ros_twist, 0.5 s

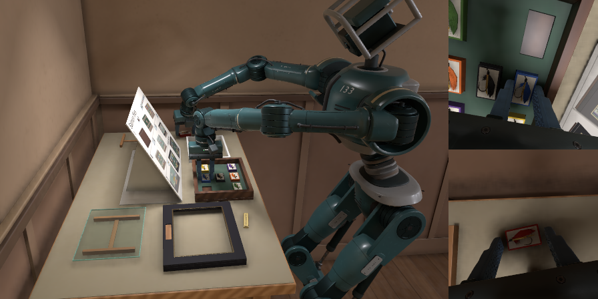R 583 -503 22, 9 -46 -88, -98 -19 0, 63. L 527 -64 27, 0 1 -100, 100 -1 0, 29. Base. Camera 619 1137 648, -12 -91 -40, -99 12 2

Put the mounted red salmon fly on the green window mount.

right_twist: {linear: {x: 0.000, y: 0.000, z: 0.004}, angular: {x: 0.00, y: 0.00, z: 0.00}}
right_gripper: {position: 0.039}
left_twist: {linear: {x: 0.000, y: 0.000, z: 0.004}, angular: {x: 0.00, y: 0.00, z: 0.00}}
left_gripper: {position: 0.044}
cmd_vel: {linear: {x: 0.000, y: 0.000}, angular: {z: 0.000}}
